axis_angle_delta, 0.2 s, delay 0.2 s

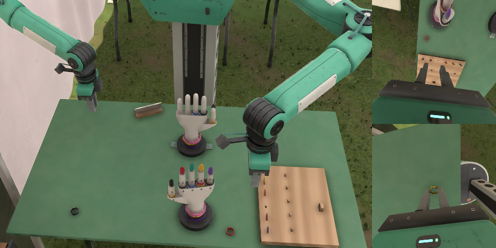R 347 -290 58, -1 2 -100, -100 -7 1, 22. L 679 264 198, 0 1 -100, -100 -9 0, 31. Base. Camera 1388 207 1094, -69 -12 -71, -16 99 -1

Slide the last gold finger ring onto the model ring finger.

right position: 1.6 7.3 6.3; rotation: -0.29 0.50 0.82 0.3; gripper: 1.8
left position: 0.0 0.0 0.0
base: 0.0 0.0 0.0
